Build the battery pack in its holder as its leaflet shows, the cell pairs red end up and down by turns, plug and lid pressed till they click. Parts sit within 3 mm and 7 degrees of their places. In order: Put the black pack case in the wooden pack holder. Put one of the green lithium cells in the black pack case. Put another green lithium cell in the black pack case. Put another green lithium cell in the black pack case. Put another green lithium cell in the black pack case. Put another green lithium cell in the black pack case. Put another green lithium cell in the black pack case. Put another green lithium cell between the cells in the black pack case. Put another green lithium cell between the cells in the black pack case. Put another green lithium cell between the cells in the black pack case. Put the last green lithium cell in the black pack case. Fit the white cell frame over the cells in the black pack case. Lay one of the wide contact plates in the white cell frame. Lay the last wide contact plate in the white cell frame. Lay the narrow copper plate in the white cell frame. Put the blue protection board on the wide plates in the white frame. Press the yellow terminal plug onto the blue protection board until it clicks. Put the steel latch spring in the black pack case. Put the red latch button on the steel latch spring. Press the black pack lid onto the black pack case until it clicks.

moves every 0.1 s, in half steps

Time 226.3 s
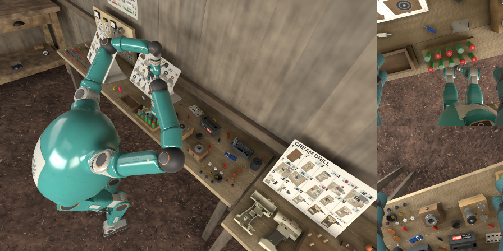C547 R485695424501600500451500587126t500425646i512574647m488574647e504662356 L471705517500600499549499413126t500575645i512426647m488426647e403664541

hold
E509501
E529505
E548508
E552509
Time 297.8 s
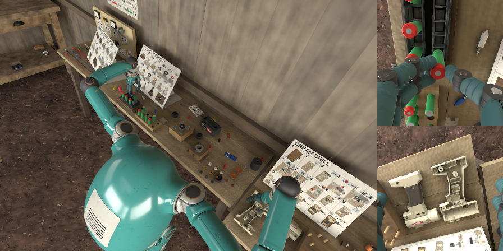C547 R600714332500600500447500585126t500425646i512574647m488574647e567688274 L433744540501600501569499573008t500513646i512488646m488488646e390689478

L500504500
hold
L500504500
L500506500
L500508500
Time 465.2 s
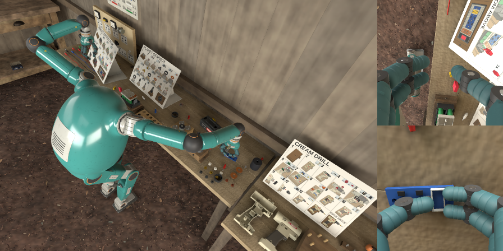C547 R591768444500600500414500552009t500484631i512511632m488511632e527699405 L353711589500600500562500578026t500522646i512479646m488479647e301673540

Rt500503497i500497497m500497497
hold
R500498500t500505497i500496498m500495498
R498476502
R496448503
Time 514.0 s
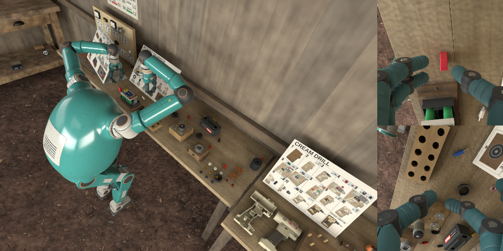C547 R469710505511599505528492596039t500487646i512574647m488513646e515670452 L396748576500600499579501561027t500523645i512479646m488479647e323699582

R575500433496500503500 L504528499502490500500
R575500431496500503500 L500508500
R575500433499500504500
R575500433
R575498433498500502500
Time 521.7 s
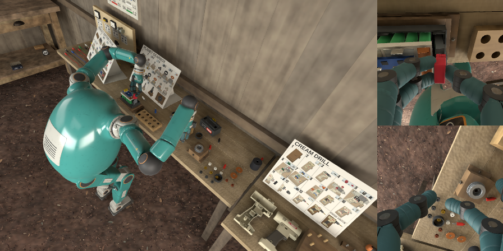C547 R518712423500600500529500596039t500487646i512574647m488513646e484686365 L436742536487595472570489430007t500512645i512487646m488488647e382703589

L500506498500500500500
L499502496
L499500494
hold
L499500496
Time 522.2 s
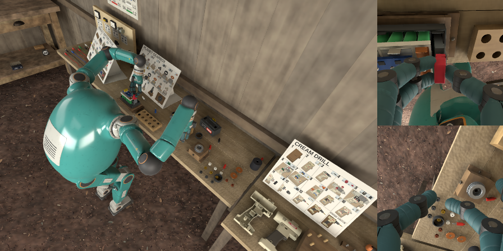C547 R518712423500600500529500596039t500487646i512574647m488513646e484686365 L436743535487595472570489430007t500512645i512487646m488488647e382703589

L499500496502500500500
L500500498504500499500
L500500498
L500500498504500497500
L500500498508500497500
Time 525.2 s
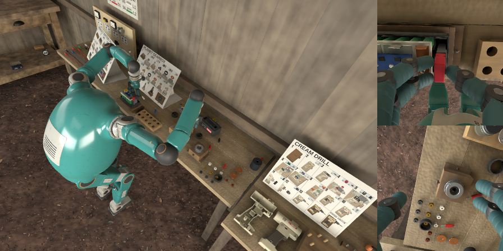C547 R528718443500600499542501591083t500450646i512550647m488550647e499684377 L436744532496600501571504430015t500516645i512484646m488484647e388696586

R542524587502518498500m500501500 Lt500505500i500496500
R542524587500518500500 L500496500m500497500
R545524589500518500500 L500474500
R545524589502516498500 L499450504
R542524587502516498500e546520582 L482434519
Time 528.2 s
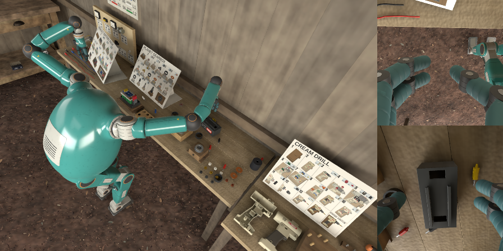C547 R559739506500600500577500563084t500449646i512550647m488550647e527701441 L344711581500600500571500430023t500520646i512481646m488480647e290685541

hold
hold
hold
hold
L502500502
hold
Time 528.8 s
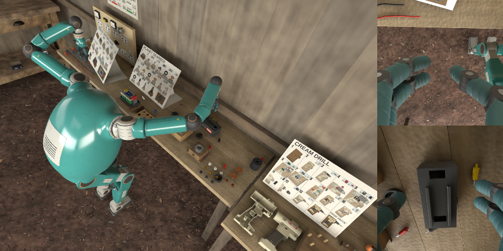C547 R559739506500600500577500564084t500449646i512550647m488550647e527701441 L345711581500600500571500430023t500520646i512481647m488480647e290685541

hold
hold
R507520489
R513542480
R516554473
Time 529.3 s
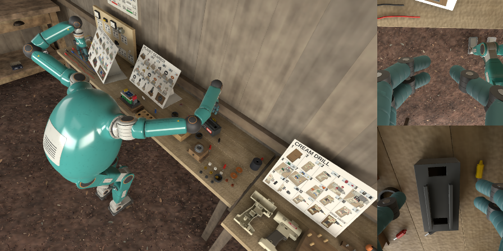C547 R561745503500600500577500563084t500449646i512550647m488550647e527703439 L345711581500600500571500430023t500520646i512481647m488480647e290685542

R515554476500498500500e502512471
R510546482 Le499506504
R505536491
R500534498
R500526500
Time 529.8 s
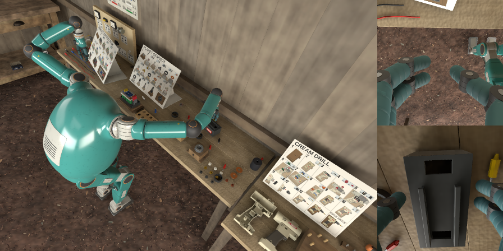C547 R563756500500600500577500564084t500449646i512550647m488550647e528706434 L345711581500600500571500430023t500520646i512481647m488480647e290686542

R500516500
hold
hold
Rt500505500i500496500m500496500
Ri500495500
Ri500495500m500495500
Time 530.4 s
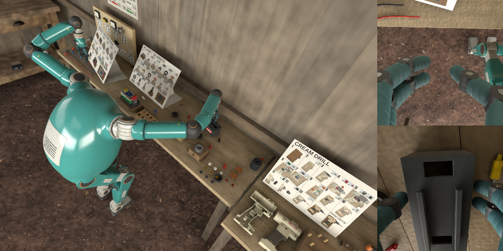C547 R563757500500600500577500564077t500453646i512547647m488547647e528707434 L345711581500600500571500430023t500520646i512481646m488480647e290686542

Ri500495500m500495500
Rt500501500i500495500m500495500
Rt500502500i500495500m500495500
Rt500503500i500495500m500495500
Rt500503500i500495500m500495500
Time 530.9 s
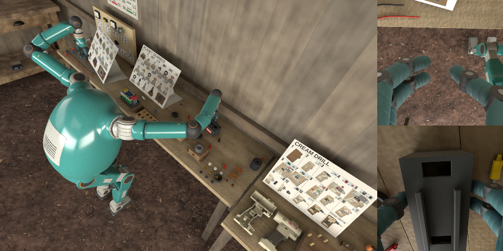C547 R563757500500600500577500564068t500455646i512540647m488540647e528707434 L345711581500600500571500430023t500520646i512481647m488480647e290686542

Rt500504500i500495500m500495500
Rt500501500i500499500m500499500
Rt500511499i500493499m500493499
Rt500522497i500485498m500485498
R500496500t500528494i500479496m500479496
R500474500
R498448500500496500500t500528493i500477495m500477495
R492420501500480500500
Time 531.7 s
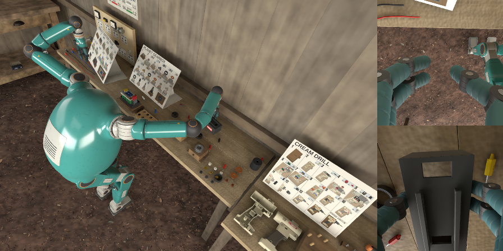C547 R563750500500600500575500567063t500459645i512538646m488539647e528705434 L345711581500600500571500430023t500520646i512481647m488480647e290686542

R482402504498462500500
R475396506498448500500
R465404507500440500500e491454507
R439430511500436500500e491454493
R411462512498436500500e494470487
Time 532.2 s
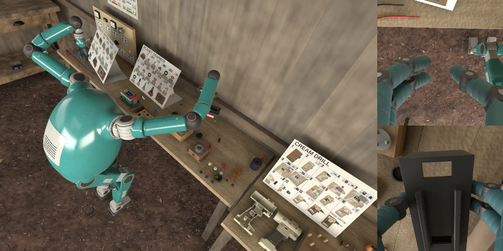C547 R551726502500600500530500595063t500459645i512538646m488538647e526694436 L345711581500600500571500430023t500520646i512481646m488480647e290686542

R397486516498438500500e496482486
R393498517500440502500e497484490
R391500517500442502500
R393500517498442502500
R393500517500440502500
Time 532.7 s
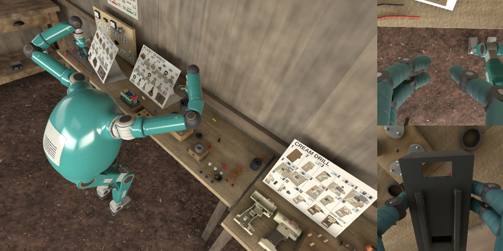C547 R522725507501600500474500596063t500459645i512538646m488538647e525691435 L345711581500600500571500430023t500520646i512481646m488480647e290686542

R391500517500440502500
R391502517500442502500e495494537
R392500519500442502500
R393500517498442502500e490488548
R393500517498442502500e485476551
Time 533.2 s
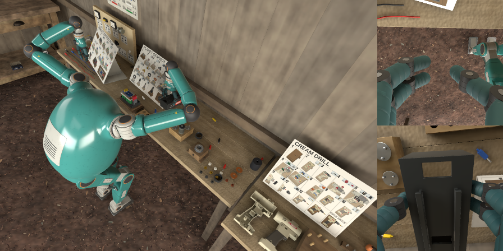C547 R492725511501600500426501567063t500459645i512538646m488538647e524689446 L345711581500600500571500430023t500520646i512481646m488480647e290686542

R393500517500442502500e482480557
R393498517500440502500e479488566
R393500517500440502500
R393500517500442502500
R395500517500442502500
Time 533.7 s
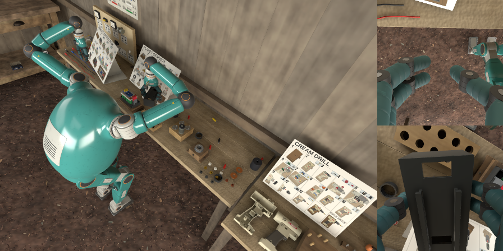C547 R465725516500600500403500522063t500459645i512538646m488538647e517686465 L345711581500600500571501430023t500520646i512481647m488480647e290685542

R395498517500442500500
R393500517500442500500
R393500517500442502500e440496577
R396500519502440502500e433494572
R396500519502442502500e427494569
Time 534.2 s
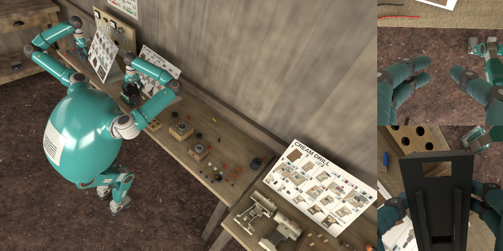C547 R433726521501600500408500461063t500459645i512538646m488538647e501685487 L345711581499600500571501430023t500520646i512481647m488480647e290686542

R395500517500444502500e424496563
R403504516500448502500
R431514512500456500500
R460518506502466500500
R484514502502482502500
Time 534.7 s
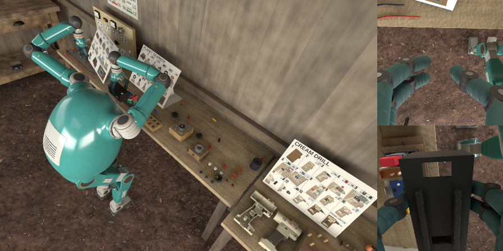C547 R414728524501600500431500428063t500459645i512538646m488538647e483686500 L345711581500600500571500430023t500520646i512481647m488480647e290686542

hold
R500500500
hold
R502500502
R516500516
R533500534
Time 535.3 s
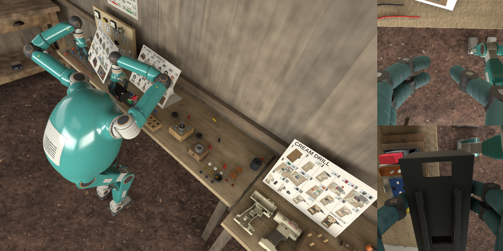C547 R415729526500600500431500427063t500459645i512538646m488538647e484687500 L345711581500600500571500430023t500520646i512481647m488480647e290686542

R547500550502500500500e522494485
R554500557e520480481
R547500548e516488486
R533504534502498500500
R516506516
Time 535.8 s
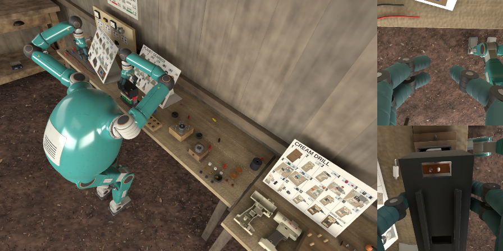C547 R427729538500600501432501427063t500459645i512538646m488538647e489686497 L345711581500600500571500430023t500520646i512481647m488480647e290686542

R505502505
hold
hold
R499508496500500502500
R501518494498500502500
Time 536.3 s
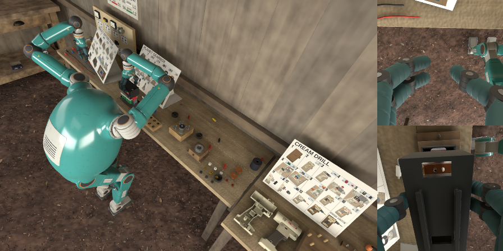C547 R428730538500600501432501427063t500459645i512538646m488538647e489687497 L345711581500600500571500430023t500520646i512481647m488480647e290686542

R503528495
R502532498
R500534500
R498534500
R500534500
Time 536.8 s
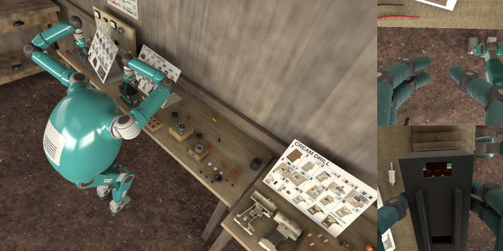C547 R428739538499600500432500427063t500459645i512538646m488538647e491692498 L345711581500600500571500430023t500520646i512481647m488480647e290686542

R500530498
R500518498
R500506500
hold
hold
R500502500
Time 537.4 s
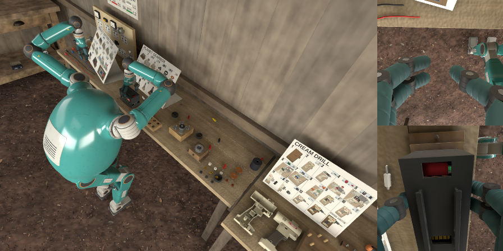C547 R428743538499600500432500427063t500459645i512538646m488538647e492695498 L345711581500600500571500430023t500520646i512481646m488480647e290686542

R500506500
R498508500
R498510500
R500510500
R500510500
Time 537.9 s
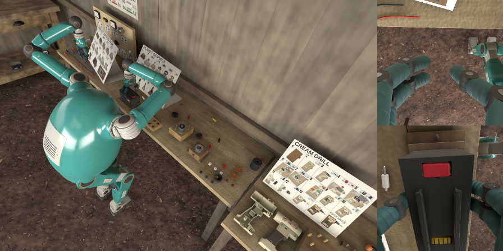C547 R428745538499600501432500427063t500459645i512538646m488538647e492696498 L345711581500600500571500430023t500520646i512481647m488480647e290686542

R500512500
R502516500
R502520500498500502500
R502522500
hold
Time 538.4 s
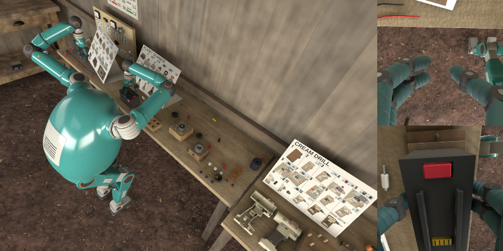C547 R428746538499600502432501427063t500459644i512539646m488539646e492696498 L345711581500600500571500430023t500520646i512481647m488480647e290686542

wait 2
R502514500
R502506500e498494500
R502498500e496490501
R502492500e498496500
hold
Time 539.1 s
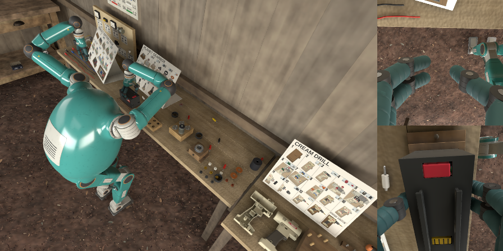C547 R428745538499600501432500427063t500459644i512539646m488539646e492695498 L345711581500600500571500430023t500520646i512481647m488480647e290686542

R500496500
hold
hold
hold
R500484500
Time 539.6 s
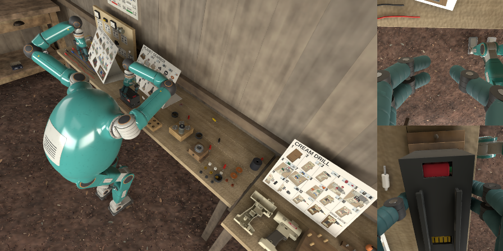C547 R428745538499600500432499427063t500459644i512539646m488539646e492695498 L345711581500600500571500430023t500520646i512481647m488480647e290686542

R500470500
R500462502
R500462502
R500462500
R500464500
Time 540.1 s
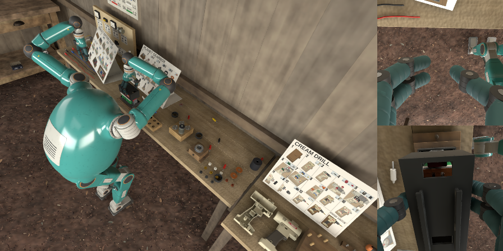C547 R428734538498600500432499427063t500459644i512539646m488539646e491690497 L345711581500600500571500430023t500520646i512481646m488480647e290686542

R500466500
R500470500
R500482500
hold
hold
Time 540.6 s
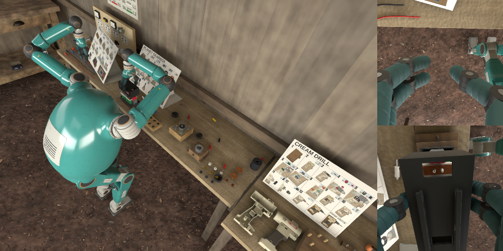C547 R428729538498600500432499427063t500459644i512539646m488539646e490687497 L345711581500600500571500430023t500520646i512481647m488480647e290686542

R500510500
R500520500498500502500
R502530500
R502534502e506516501
R500536500e504514501
